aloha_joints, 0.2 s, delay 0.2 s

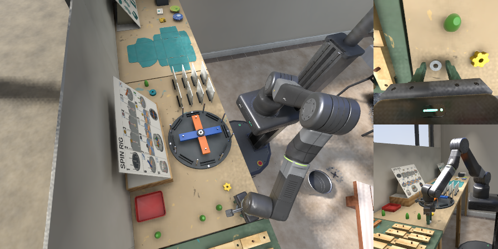R joints -57 58 75 0 47 54, 428 441 13, 0 0 -100, 5 -100 0, 50. Torso joints 522. Base. Camera 692 405 917, -17 -45 -88, -95 31 2
[-0.990, 1.020, 1.301, -0.003, 0.823, 0.939, 0.45, 0.522, 0.000, 0.000, 0.000]

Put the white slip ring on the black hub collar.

[-0.989, 1.020, 1.301, -0.002, 0.823, 0.939, 0.15, 0.522, 0.000, 0.000, 0.000]
